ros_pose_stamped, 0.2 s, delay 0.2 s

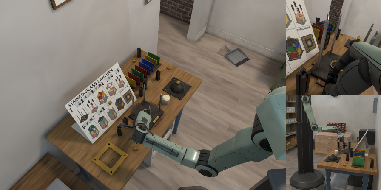R 476 414 81, 32 25 -91, 84 -52 15, 8, tips 19 36 148, 21 74 150, 8 53 78, -13 49 70. Base. Camera -252 419 1285, 61 -3 -79, -5 -100 1
pose: {position: {x: 0.4759, y: 0.4145, z: 0.0811}, orientation: {x: -0.846, y: -0.490, z: -0.207, w: 0.030}}
gripper: {position: 0.0078}
thumb: {thumb_x: 0.0191, thumb_y: 0.0363, thumb_z: 0.1481}
index: {index_x: 0.0210, index_y: 0.0739, index_z: 0.1496}
middle: {middle_x: 0.0079, middle_y: 0.0526, middle_z: 0.0778}
ring: {ring_x: -0.0133, ring_y: 0.0494, ring_z: 0.0696}
base: {forward: 0.0000, left: 0.0000, turn_left: 0.000}

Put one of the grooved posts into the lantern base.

pose: {position: {x: 0.4756, y: 0.4146, z: 0.1114}, orientation: {x: -0.846, y: -0.490, z: -0.207, w: 0.030}}
gripper: {position: 0.0002}
thumb: {thumb_x: 0.0211, thumb_y: 0.0502, thumb_z: 0.1445}
index: {index_x: 0.0225, index_y: 0.0609, index_z: 0.1456}
middle: {middle_x: 0.0079, middle_y: 0.0536, middle_z: 0.0758}
ring: {ring_x: -0.0133, ring_y: 0.0504, ring_z: 0.0676}
base: {forward: 0.0001, left: 0.0000, turn_left: 0.000}
